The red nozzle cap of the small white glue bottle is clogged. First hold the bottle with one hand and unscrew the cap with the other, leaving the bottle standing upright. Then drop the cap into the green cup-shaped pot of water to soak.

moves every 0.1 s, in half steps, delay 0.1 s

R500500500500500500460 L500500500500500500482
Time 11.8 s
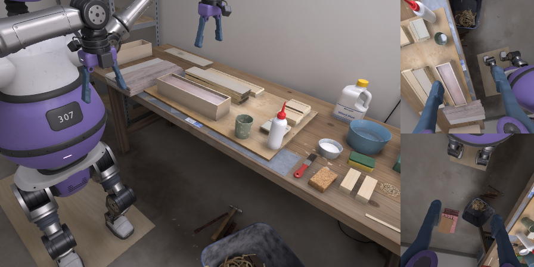C537 R436595415500600500567500574100e379551361 L512577486500600500433500426100e463537548

R498500499504502501460 L504504501499500497500
R499498497508504501460 L508508501494498492500
R497496495514510502500 L514518502490498486500
R494494492524514504473 L522526503484496478500
R491494489534520505500 L532536504476494469500
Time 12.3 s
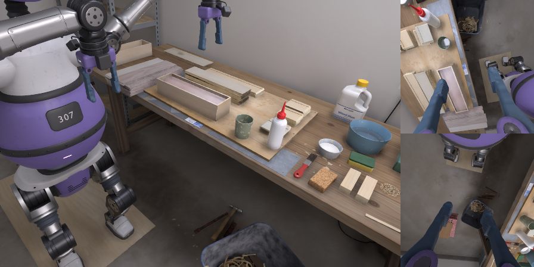C537 R436594415499600509571494570059e378553358 L514580486508599494434501425082e463540551

R488492486540524507500 L541542505472494464500
R491492489536522505500 L535538503475496467500
R495494490526516504500 L525528502483496475500
R496496492520512502500 L518520504487496481500
R496496494518510502500 L518518504487498483500e506574521
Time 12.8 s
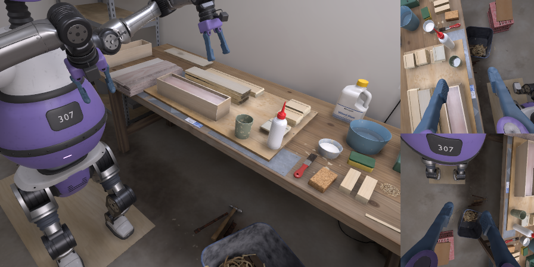C537 R434592412500592539583479552056e370562347 L523590487536590475438502421082e463561566

R496496492518510504500 L518520502487498483500e498558518
R496494492522512505500 L520522498488496479500e478516522
R494494492526516504500 L523524501485496476500e455480529
R493494489528518503500 L525526506481496475500
R492492487532518504500 L531532508478494470500
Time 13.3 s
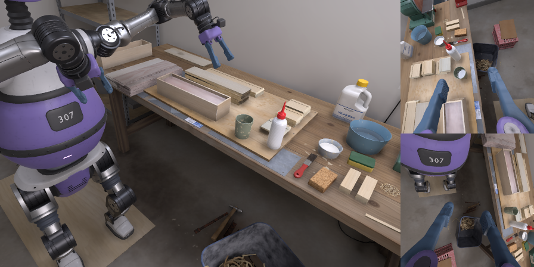C537 R432591409503582558589472535056e364569341 L529596487554576463441503419082e459570573

R492490485538522506500 L539540509474492464500
R493488483542526507500 L542544507472492464500
R493488483540524507500 L539544502477490467500
R492490485539522504500e450542478 L540546494481486473500
R495488484541524505500e444542480 L552554483486476479500e554572482
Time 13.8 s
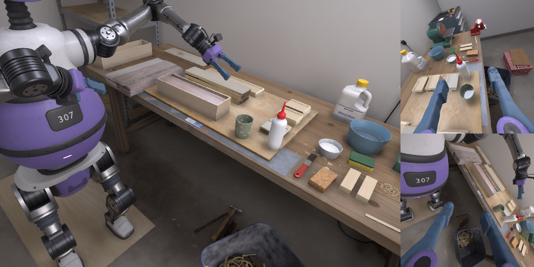C537 R430588405515556581595470503056e352581334 L540607488576546455449501414082e451568578

R494488481544526506500 L565564475491466482500
R492488479546526507500 L577572464495456488500
R492486479546526507500 L581574457497448495500
R492486479546528509500 L579578456501444498500
R492486479544526506500 L575578457500444500500
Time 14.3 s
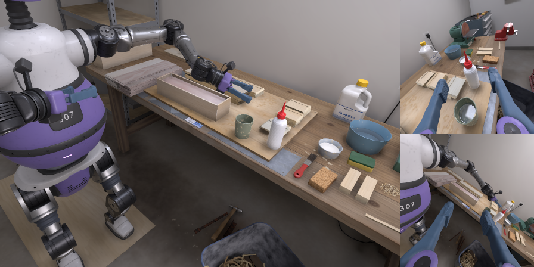C537 R428584400536520591593482468056e336595330 L559626478593534484484499401082e473590563

R494490481539522504500 L565570462500452500500
R495492484532520504500 L552558469502460501500
R495492488524514504500 L536542480502470501500
R496496492514508502500 L522528490502482501500
R499498497506504500500 L511516497499490502500
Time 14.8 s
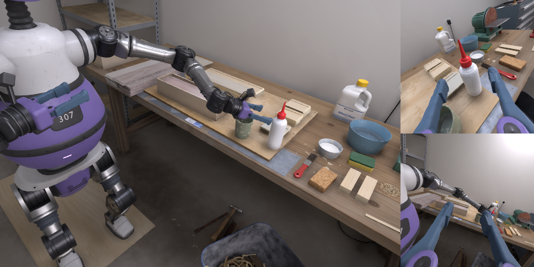C537 R426581395552495585585499448056e323605331 L574641469592534518520500402082e487610531

L504506501499496502500
L499502502
hold
R500500500
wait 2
L501502503
hold
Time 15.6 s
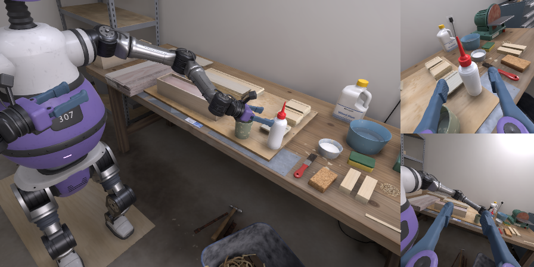C537 R426581395553493585585500447056e322606331 L575642469592534521522500403082e487611528

hold
hold
L508508502
L518520504
L532536506
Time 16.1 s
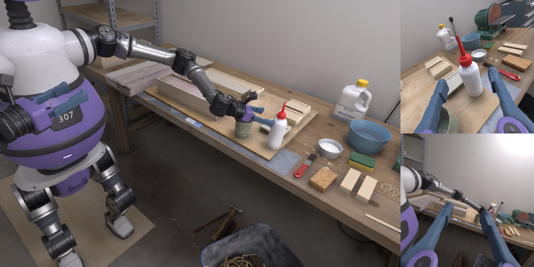C537 R426581395553493585585500447056e322606331 L576644470591534521523500403082e487612527

L545548510e504508476
L553552513
L553548513
L544538512
L539526510
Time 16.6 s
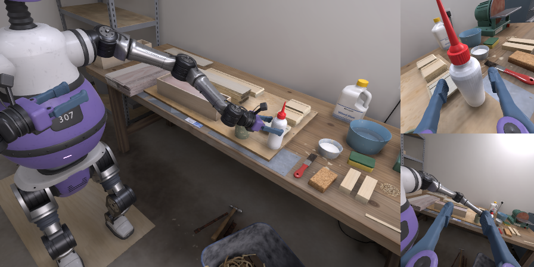C537 R426581395553493584585500447056e322606331 L589657473591534521523500403082e488615520

L527514507
L516506503
hold
hold
hold
hold
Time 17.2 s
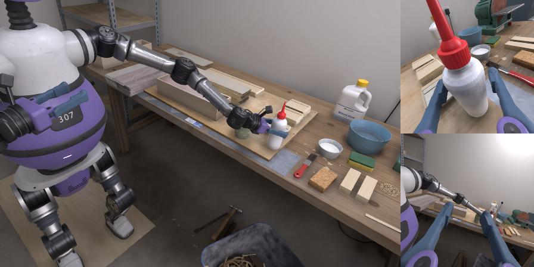C537 R426581395553493585585500447056e322606331 L594660474591534521522500403082e488617515

hold
hold
hold
L501498498
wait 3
L500500500500500500460
L500500500500500500460
L500500500500500500460
L500500500500500500463
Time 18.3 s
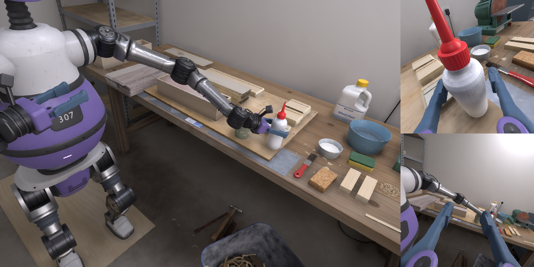C537 R426581395553493585585500447056e322606331 L594659474591534521522500403078e488617515

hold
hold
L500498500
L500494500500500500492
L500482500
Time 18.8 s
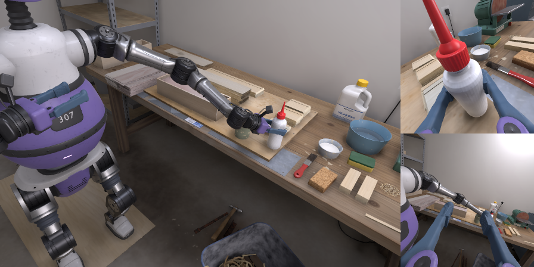C537 R426581395553493585585500447056e322606331 L594660474591535521522500403046e488617514

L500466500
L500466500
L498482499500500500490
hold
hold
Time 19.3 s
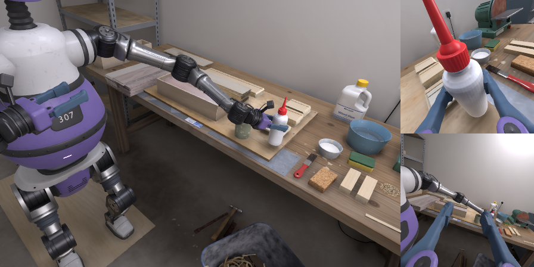C537 R426581395553493585585500447056e322606331 L594654474591535521522500403050e488615516

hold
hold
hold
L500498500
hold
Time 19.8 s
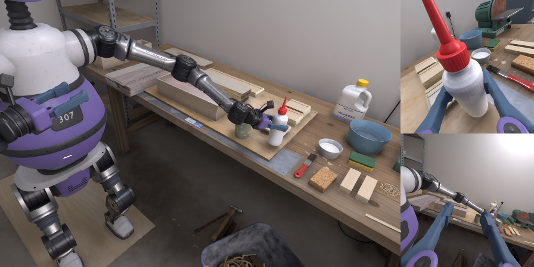C537 R426581395553493585585500447056e322606331 L594654474591535521522500403051e488615516

hold
hold
hold
L498498499500500500492
hold
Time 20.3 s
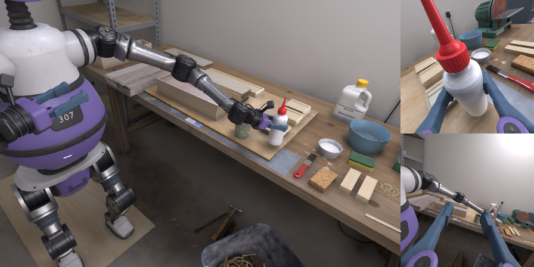C537 R426581395553493585585500447056e322606331 L594654474591535521522500403045e488615516

L496492499500502500500
R500498500502502501500 L489484496500506500500
R502498501502506501500 L474474489500514500500
R502498501500508500500 L457464478500520500500
R502498501498510499500 L440456466498526499500
